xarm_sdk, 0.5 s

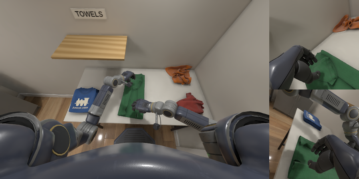R 285 -19 82, 9 24 -97, 34 90 26, 26, tips 15 26 124, 21 68 125, 4 67 125, -12 68 121, -28 70 109. L 533 14 92, 16 -33 -93, -87 41 -29, 26, tips 15 -26 124, 21 -67 125, 4 -67 125, -12 -68 122, -27 -70 109. Base. Head 0 60. Camera 99 -1 695, 50 0 -87, 0 -100 0
right.set_servo_cartesian([285.3, -19.3, 82.0, 165.1, 0.0, 159.3])
right.set_gripper_position(230)
right.move_thumb(15.1, 26.4, 123.9)
right.move_index(20.8, 67.5, 125.4)
right.move_middle(4.2, 67.2, 125.0)
right.move_ring(-12.2, 67.6, 121.2)
right.move_little(-27.7, 69.9, 109.2)
left.set_servo_cartesian([532.9, 14.4, 92.0, -162.9, -12.7, -118.9])
left.set_gripper_position(232)
left.move_thumb(14.8, -26.0, 124.1)
left.move_index(21.1, -67.2, 125.2)
left.move_middle(3.7, -67.2, 124.8)
left.move_ring(-12.1, -68.1, 121.9)
left.move_little(-27.5, -69.6, 109.0)
base.move(0.0, 0.0, 0.0)
head.move(-0.1, 59.9)

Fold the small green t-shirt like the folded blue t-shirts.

right.set_servo_cartesian([285.3, -19.3, 81.9, 165.1, -0.1, 159.3])
right.set_gripper_position(232)
right.move_thumb(15.0, 26.5, 123.9)
right.move_little(-27.4, 70.0, 108.9)
left.set_servo_cartesian([525.7, 58.2, 68.2, -167.6, -11.6, -111.6])
left.set_gripper_position(233)
left.move_thumb(15.1, -25.4, 124.2)
left.move_index(21.1, -67.4, 125.0)
left.move_middle(3.9, -67.8, 124.6)
left.move_ring(-12.1, -68.1, 121.8)
left.move_little(-27.4, -69.7, 109.0)
head.move(-0.2, 59.8)
